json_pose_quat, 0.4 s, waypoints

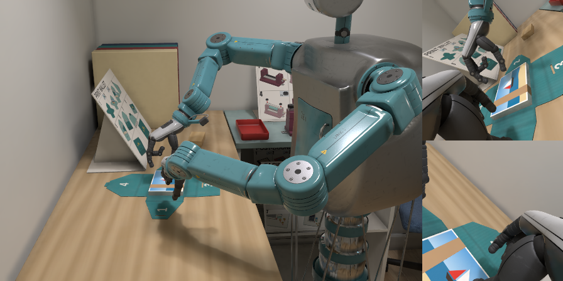R 525 -213 64, 12 15 -98, 99 7 14, 28, tips 15 16 124, 15 75 125, 7 44 74. L 519 -49 56, 6 -34 -94, -16 93 -34, 27, tips 15 -18 124, 15 -76 125, 6 -43 74. Base. Camera 685 1042 590, -23 -91 -34, -97 25 0
{"right": {"position": [0.525, -0.213, 0.064], "rotation": [0.004, -0.674, -0.732, -0.097], "gripper": 0.028, "thumb": [0.015, 0.016, 0.124], "index": [0.015, 0.075, 0.125], "middle": [0.007, 0.044, 0.074]}, "left": {"position": [0.519, -0.049, 0.056], "rotation": [0.015, -0.082, 0.981, -0.173], "gripper": 0.027, "thumb": [0.015, -0.018, 0.124], "index": [0.015, -0.076, 0.125], "middle": [0.006, -0.043, 0.074]}, "base": [0.000, 0.000, 0.000]}

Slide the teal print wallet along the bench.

{"right": {"position": [0.533, -0.225, 0.060], "rotation": [-0.010, -0.618, -0.778, -0.110], "thumb": [0.015, 0.017, 0.125], "index": [0.016, 0.076, 0.126], "middle": [0.007, 0.044, 0.075]}, "left": {"position": [0.506, -0.068, 0.055], "thumb": [0.015, -0.017, 0.124], "index": [0.014, -0.076, 0.125], "middle": [0.006, -0.044, 0.074]}}
